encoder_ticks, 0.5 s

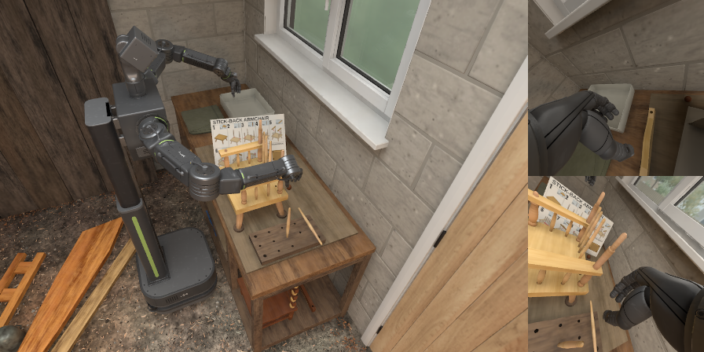R joints 105 76 -113 85 126 -53 -53, 521 -406 364, 3 4 -100, 67 74 5, 22, tips 13 22 104, 17 56 105, 4 57 105, -11 57 102, -23 59 92. L joints 111 63 -122 98 66 -61 92, 575 373 359, 6 -20 -98, -71 -70 10, 52, tips 13 -7 104, 17 -72 105, 3 -72 105, -10 -72 102, -23 -74 92. Torso joints 826. Base. Camera 52 -1202 1243, 30 67 -68, 92 -40 2
3238,2917,757,3014,3481,1441,1442,22,13,22,104,17,56,105,4,57,105,-11,57,102,-23,59,92,3312,2764,655,3161,2794,1349,3095,52,13,-7,104,17,-72,105,3,-72,105,-10,-72,102,-23,-74,92,826,0,0,2048

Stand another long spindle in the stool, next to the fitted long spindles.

3084,2870,715,2865,3670,1511,1170,22,13,22,104,17,56,105,4,56,105,-11,57,102,-23,58,92,3313,2764,655,3162,2795,1348,3094,52,13,-7,104,17,-72,105,3,-72,105,-10,-72,102,-23,-74,92,825,0,0,2048
